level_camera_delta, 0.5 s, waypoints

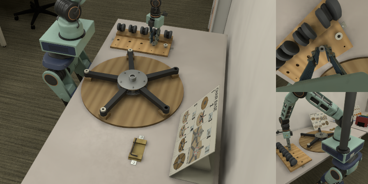R 117 1078 1576, 0 100 0, 79 0 -61, 24. Base. Camera 1116, 1 70 71, 100 -1 0

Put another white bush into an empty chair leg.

R501446488500500500488 B500500500
